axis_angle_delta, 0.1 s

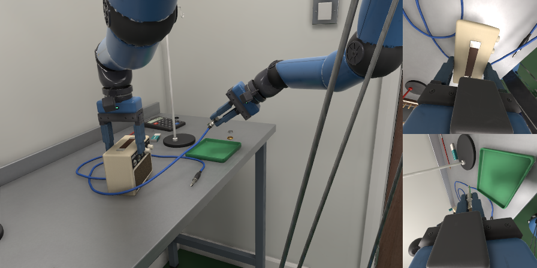R 599 -255 912, 67 45 -58, -46 -37 -81, 14. L 610 43 906, 0 0 -100, -78 -63 0, 70. Base. Camera -123 407 1206, 73 -60 -33, -65 -76 -5

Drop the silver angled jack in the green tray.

right position: 0.6 -1.7 -3.3; rotation: 0.08 0.94 -0.35 8.7; gripper: 0.0
left position: 0.2 0.0 -0.1; rotation: 0.82 -0.32 0.48 0.3; gripper: 6.0
